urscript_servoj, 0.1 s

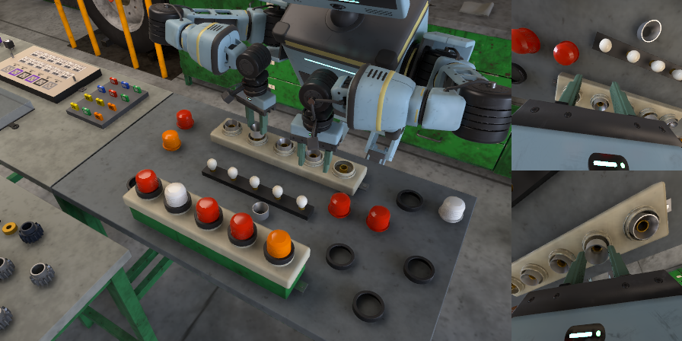R joints 136 40 -96 136 -79 85 -76, 341 -137 81, 0 0 -100, -17 -99 0, 40. L joints 142 31 -98 115 108 -85 92, 428 98 124, 0 0 -100, 18 -98 0, 52. Torso joints 361. Base. Camera 1087 436 816, -56 -44 -70, -58 81 -4
servoj([2.3699, 0.7062, -1.6694, 2.3775, -1.3754, 1.4757, -1.3189]) # right
rq_move(162) # right
servoj([2.4726, 0.5398, -1.7134, 1.9991, 1.8783, -1.4887, 1.6014]) # left
rq_move(135) # left
set_torso([0.361])
set_base([0.000, 0.000, 0.0000])

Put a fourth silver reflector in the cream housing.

servoj([2.3678, 0.7096, -1.6712, 2.3782, -1.3787, 1.4755, -1.3205]) # right
rq_move(169) # right
set_base([0.000, 0.000, 0.0002])
